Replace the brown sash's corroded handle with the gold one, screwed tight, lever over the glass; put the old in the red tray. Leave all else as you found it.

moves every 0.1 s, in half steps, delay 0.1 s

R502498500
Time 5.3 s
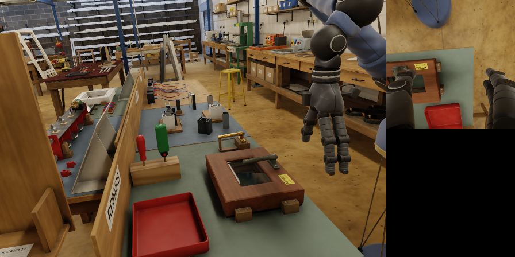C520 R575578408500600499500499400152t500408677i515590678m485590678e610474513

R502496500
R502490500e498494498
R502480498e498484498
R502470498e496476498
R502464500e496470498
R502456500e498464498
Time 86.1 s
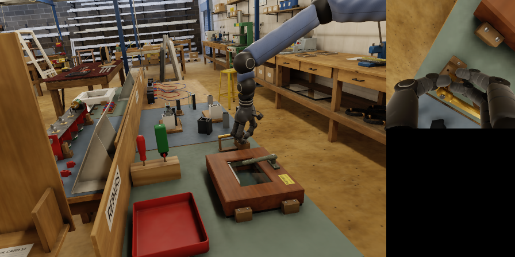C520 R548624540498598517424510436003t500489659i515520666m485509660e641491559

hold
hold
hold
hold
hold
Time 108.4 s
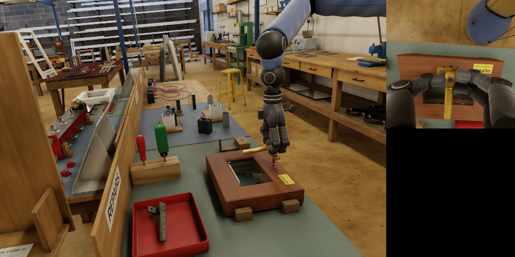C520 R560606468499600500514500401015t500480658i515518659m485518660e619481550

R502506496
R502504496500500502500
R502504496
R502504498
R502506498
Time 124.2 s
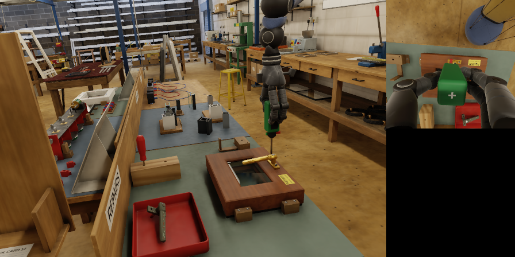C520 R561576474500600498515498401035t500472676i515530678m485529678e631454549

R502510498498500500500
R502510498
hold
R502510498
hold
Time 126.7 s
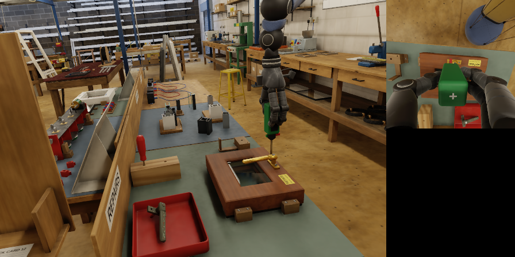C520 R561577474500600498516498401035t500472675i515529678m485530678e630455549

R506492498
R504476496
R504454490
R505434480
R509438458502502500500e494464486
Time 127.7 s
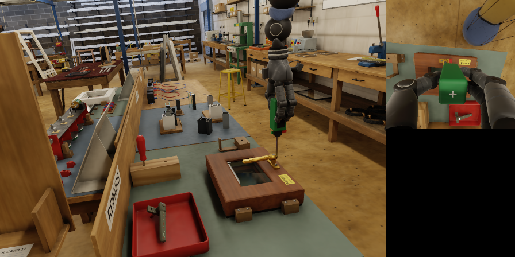C520 R563572463501600498516498401035t500472676i515529678m485530678e624450545

R504510498
hold
hold
hold
hold
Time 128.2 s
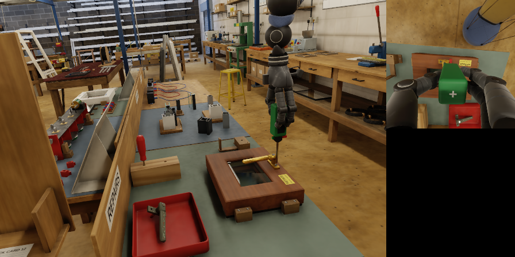C520 R563574463501600498516498401035t500472676i515529678m485530678e623451545

hold
hold
R502500496
R502506496
R502510496
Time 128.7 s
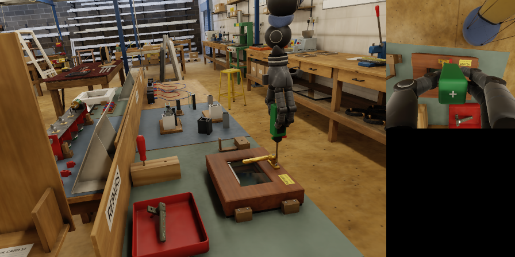C520 R563575463501600498516498401035t500472676i515529678m485530678e622452545

R502510496
R502512498
hold
hold
hold
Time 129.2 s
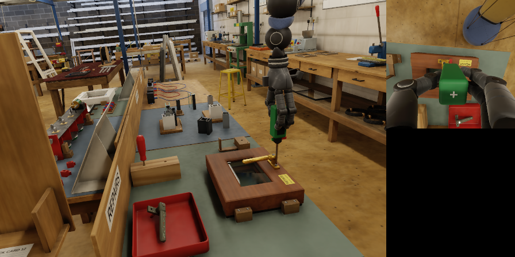C520 R563576462501600498516498401035t500472676i515530678m485530678e622452545

hold
hold
hold
hold
hold
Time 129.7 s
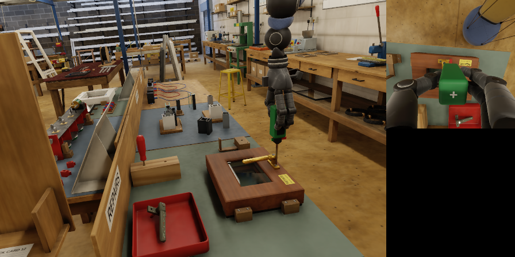C520 R563576462501600498516498401035t500472676i515530678m485530678e622452545

hold
hold
R504510498
hold
hold
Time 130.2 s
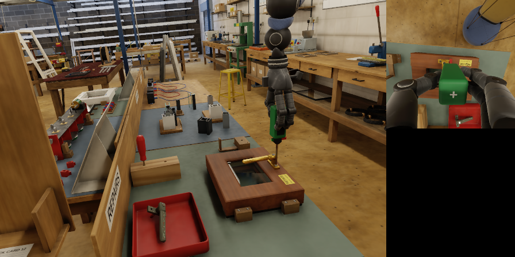C520 R563576462501600498516498401035t500472676i515530678m485530678e622453545

R504510498
hold
hold
R504510498
hold
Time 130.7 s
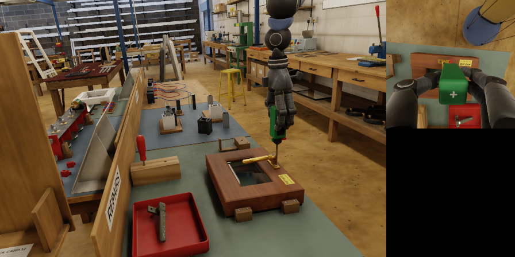C520 R563577463501600498516498401035t500472676i515530678m485530678e622453545

hold
hold
hold
hold
hold
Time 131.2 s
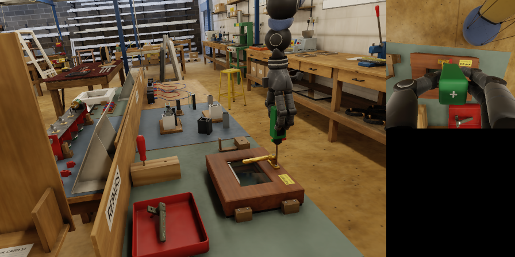C520 R563577462501600498516498401035t500472676i515530678m485530678e622453545

hold
R504510498
hold
R506510498
hold
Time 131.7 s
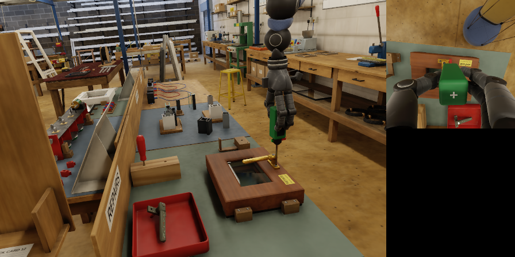C520 R563577462501600498517498402035t500472676i515529678m485531678e622453545

hold
hold
R504494498
R502474498500504500500
R494448500500508500500
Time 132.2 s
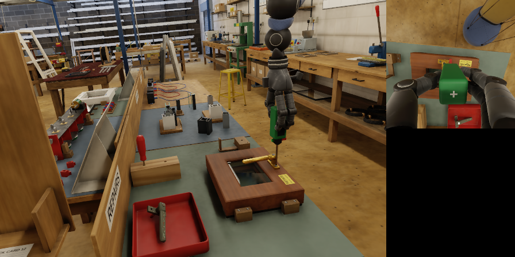C520 R563576463501600498517498401036t500472676i515530678m485531678e622453545

R478424505500514500500
R444436511502528502500e500472490
R412480520502540500500e470490483
R393500531500546500500e457504479
R385502535500548500500e456508481
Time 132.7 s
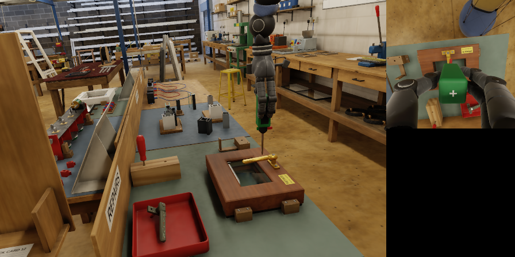C520 R545566468501600498488498401035t500472676i515530678m485531678e618448541

R389498533500550502500e453510479
R393496531502550504500e451510475
R395494529502548504500e447510471
R395496529502548502500e445514471
R391496531502548502500e441518467
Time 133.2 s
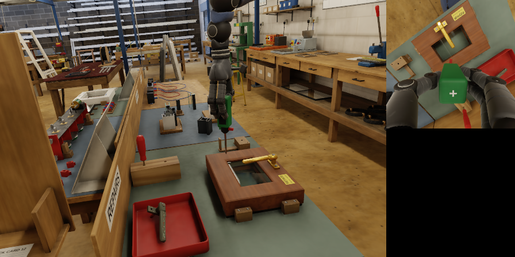C520 R514566477500600498445498417035t500472676i515530678m485531678e603449533

R389500531500548504500e439518464
R391498531500548504500
R393498533502548504500
R395504535502548502500
R397512535500550502500e431536450
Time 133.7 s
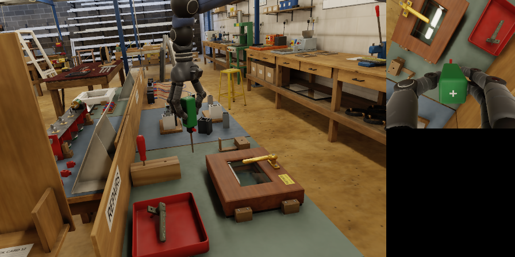C520 R484568486499600497413498450035t500472676i515530678m485531678e586455521

R409524536500546504500e439540456
R427530536502538504500e447544461
R451524529502528502500e459538469
R470514517502518502500
R488504506502510504500
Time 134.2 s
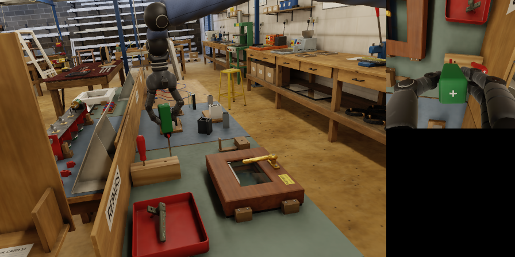C520 R465575495498600497402498480035t500472676i515530678m485531678e574463512

hold
R504494498
hold
hold
hold
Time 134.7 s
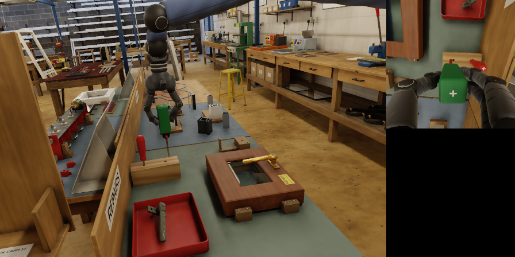C520 R465575495497600498402496482035t500472676i515530678m485531678e574464512

hold
R492496490498500500500
R482496484
R482506484
R490514488500502500500
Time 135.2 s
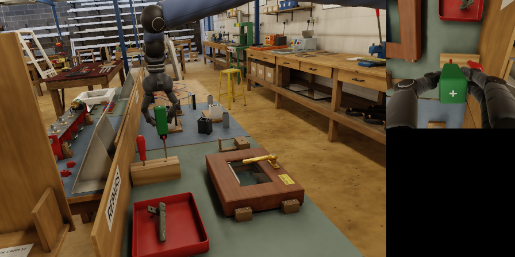C520 R461576493497600497402496482035t500472676i515530678m485531678e571465509

R498524492
R502532498
R504546500
R504554498e482538490
R502548496
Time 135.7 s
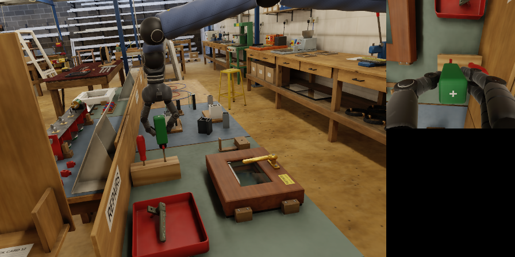C520 R461589493497600497402497483035t500472676i515530678m485531678e569472509

R502532496
R504514496
hold
hold
R502496498
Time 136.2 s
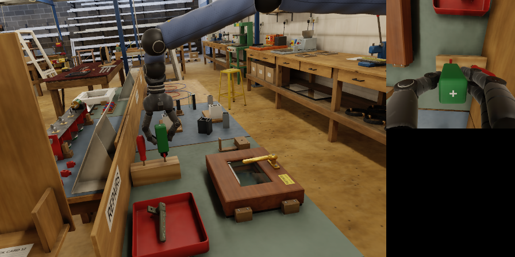C520 R461594492497600497402496483035t500472676i515530678m485531678e569475509

Rt500523491i500481494m500481494
R502496498t500508498i500493499m500493499
Rt500499500i500501500m500501500
Rt500498500i500502500m500502500
Rt500497500i500503500m500503500
Rt500497500i500504500m500504500
Rt500491500i500507500m500507500
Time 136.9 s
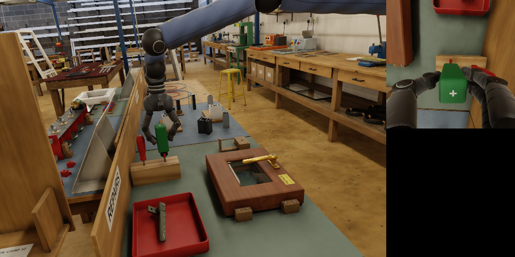C520 R461594493497600497402496483043t500468676i515533679m485534679e569475509

Rm500504499
Ri500503499
hold
R502494498
R502476498
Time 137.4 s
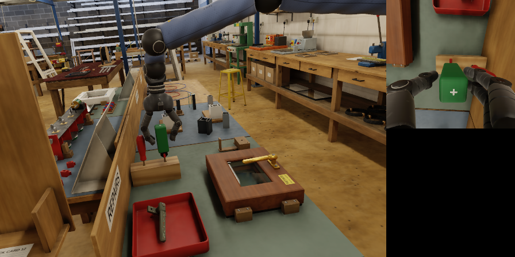C520 R461593493497600497402496483056t500460676i515538678m485538678e569475509

R502456498
R502428496
R506410498e500458488
R520404499e512448498
R542410503
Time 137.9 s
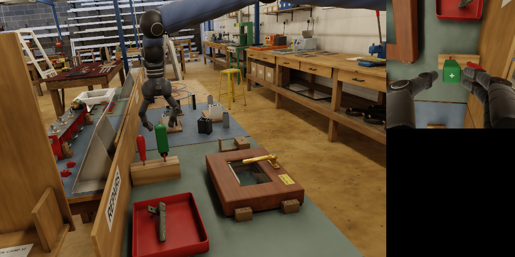C520 R462574493496600497402496483056t500460676i515538678m485538678e573464510

R572430508
R596448514
R600460513e570474558
R588464510e561456536
R564474504e543464521
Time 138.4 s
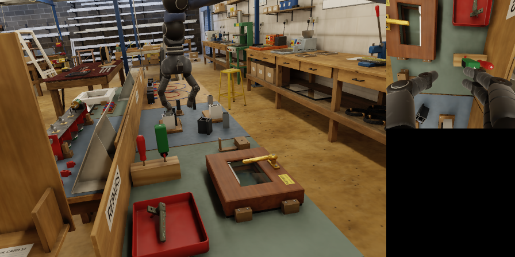C520 R485560496496600497402495483056t500460676i515538678m485538678e592452526

R540482499
R520492499
hold
R502498498
hold
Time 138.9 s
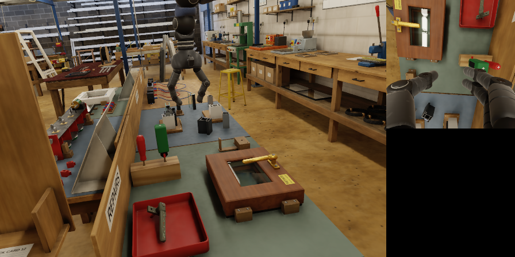C520 R490559497497600497402496483056t500460676i515538678m485538678e597450528

hold
hold
R502496496
hold
hold
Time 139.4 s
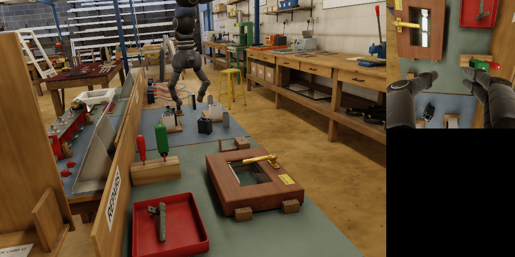C520 R490558497497600497402496483056t500460676i515538678m485538678e597450528

hold
hold
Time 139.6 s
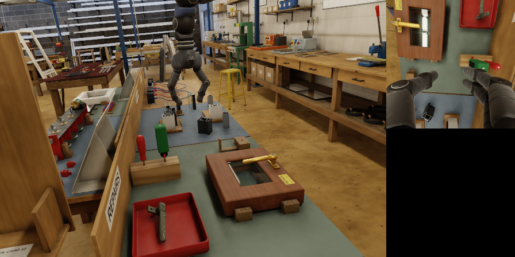C520 R490559497497600497402496483056t500460676i515538678m485538678e597450528

hold
R502496496
done
